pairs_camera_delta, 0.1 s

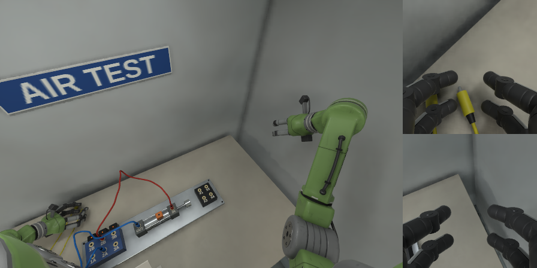R 310 -20 669, -11 8 99, 99 -4 11, 39, tips 18 -28 147, 18 27 146, -18 28 147, -18 -28 147. L -553 352 814, 34 -5 94, 89 33 -31, 27, tips 18 22 147, 18 -21 146, -18 -22 147, -18 21 146. Base. Camera 864, 0 -68 -73

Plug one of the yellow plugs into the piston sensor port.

R: position x=-1 y=+0 z=+0 grip=+1 thumb thumb_x=+0 thumb_y=+0 thumb_z=+0 index index_x=+0 index_y=+0 index_z=+0 middle middle_x=+0 middle_y=+1 middle_z=+0 ring ring_x=+0 ring_y=-1 ring_z=+0 | L: position x=+0 y=+0 z=+0 grip=+1 index index_x=+0 index_y=+0 index_z=+0 middle middle_x=+0 middle_y=-1 middle_z=+0 ring ring_x=+0 ring_y=+1 ring_z=+0 | base forward=+0 left=+0 turn_left=+0.0
